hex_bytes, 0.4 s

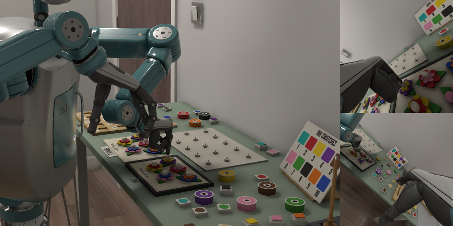R -98 301 993, 0 100 0, 91 0 41, 96, tips 15 -12 123, 21 106 124, 4 106 125. L -7 517 1437, 25 94 24, -68 34 -65, 0, tips 22 -43 82, 18 -46 124, 6 -44 74. Base. Camera 564, 0 27 96, 100 0 0

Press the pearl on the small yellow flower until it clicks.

8008008008008008000008008008008008008008008008007FC840899800800800FFF7F77FB7F3800800800800800800800800800
